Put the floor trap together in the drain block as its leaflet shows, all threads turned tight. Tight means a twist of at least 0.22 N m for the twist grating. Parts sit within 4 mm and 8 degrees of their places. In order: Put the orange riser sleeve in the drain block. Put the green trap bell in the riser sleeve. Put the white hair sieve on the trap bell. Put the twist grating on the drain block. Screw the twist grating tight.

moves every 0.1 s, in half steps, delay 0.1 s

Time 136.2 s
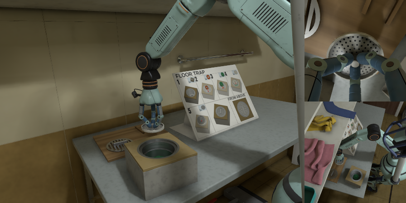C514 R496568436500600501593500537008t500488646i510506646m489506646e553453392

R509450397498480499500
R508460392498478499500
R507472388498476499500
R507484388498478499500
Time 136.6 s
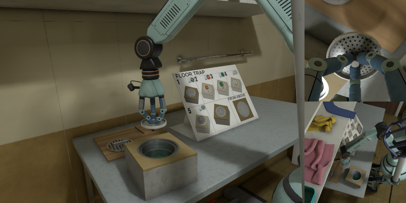C514 R497558413500600501586500552008t500488646i510506646m489506646e561444380

R509494391498478499500
R509502397498480499500
R506506415498484499500
R504506433498486499500
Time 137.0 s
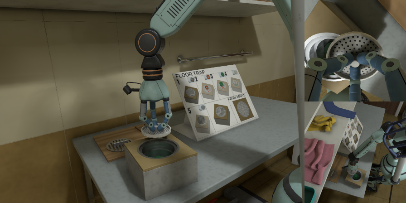C514 R499557390500600501577500564008t500488646i510506646m489506646e565440373

R502504453498490499500
R502502469498494499500i480490487m519488487
R502502486
hold
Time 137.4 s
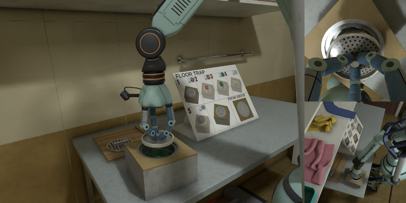C514 R500558380500600501572499569008t500488646i510506646m489506646e565439371

hold
hold
R498508499
R498516499501500498500
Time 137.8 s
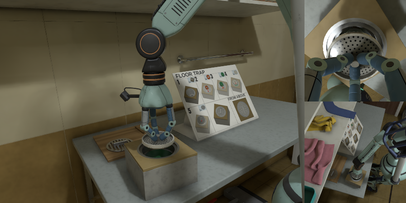C514 R500558380500600500572500569008t500488646i510506646m489506646e565439371

R500524500
R500530500499500498500
R500530500
R500526500
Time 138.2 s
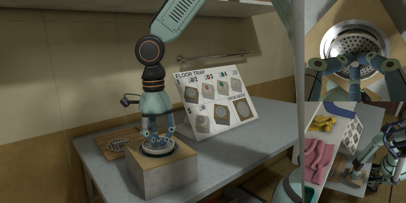C514 R500564380502600500572499569008t500488646i510506646m489506646e560442372

R500524500
R500522500
R502518501
R500512500
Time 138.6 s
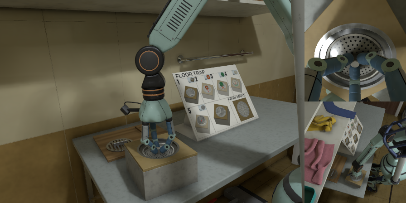C514 R500569380502600500572499569008t500488646i510506646m489506646e557443373

hold
hold
R500502500t500511494i485493491m515491490
Rt500504498i495497497m505497497
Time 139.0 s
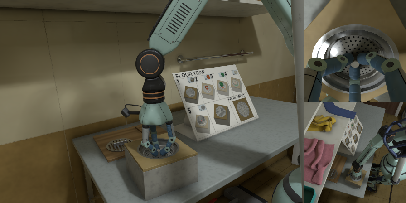C514 R500570380502600500572499569008t500488646i510506646m489506646e557443373

Rt500499500i501500500m499500500
Rt500497500i502501500m498501500
hold
hold
